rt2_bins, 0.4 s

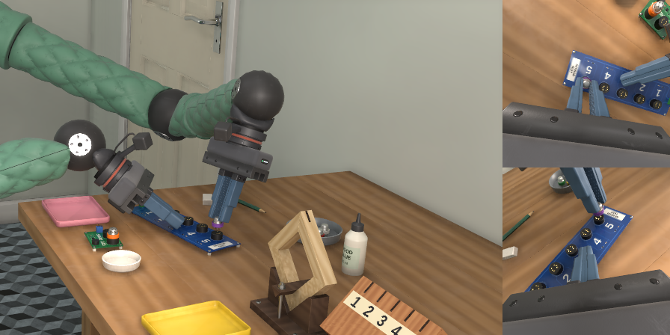R 843 351 21, 52 63 -58, 77 -63 0, 0. L 915 392 51, 6 -35 -93, -98 -18 0, 12. Camera 1937 -394 523, -74 61 -29, 62 78 7

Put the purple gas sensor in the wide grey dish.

0 128 128 128 128 128 128 254 128 127 132 128 128 128 255
